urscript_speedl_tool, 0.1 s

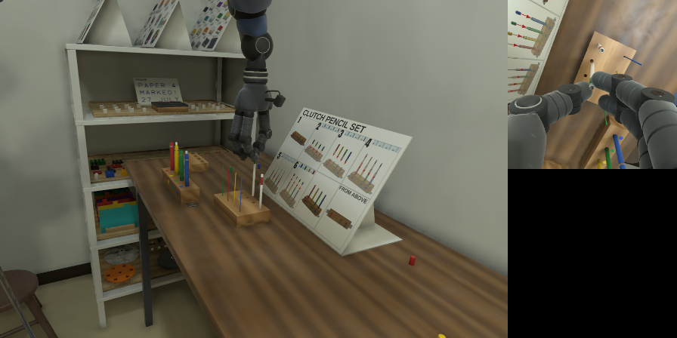R 9 239 840, 1 100 -2, -66 -1 -75, 2, tips 0 -11 177, 15 8 177, -15 19 178. Base. Camera 412, 2 32 95, 100 -5 0

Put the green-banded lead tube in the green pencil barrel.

speedl(in_tool([-0.114, 0.027, -0.139, 0.00, 0.00, 0.00]), a=5)
rq_move(254)
set_thumb([0.000, 0.000, 0.000])
set_index([0.000, 0.000, 0.000])
set_middle([0.000, 0.000, 0.000])
set_base([0.000, 0.000, 0.00])
